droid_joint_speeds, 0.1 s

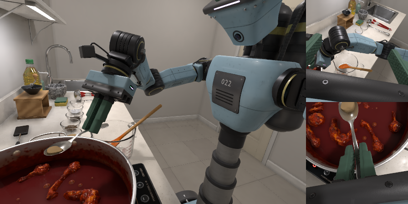R joints 76 -5 -50 69 -132 86 14, 581 108 225, 44 39 -81, 68 -73 2, 10. L joints 82 38 -12 119 -85 88 17, 361 143 525, 48 -82 -29, -87 -49 -6, 110. Torso joints 330. Camera 579 436 395, -37 -87 -32, -93 36 9

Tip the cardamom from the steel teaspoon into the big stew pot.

[0.00, 0.00, 0.00, 0.00, 0.00, 0.00, 0.00, 1.00, 0.00, 0.00, 0.00, 0.00, 0.00, 0.00, 0.00, 0.00, 0.000]
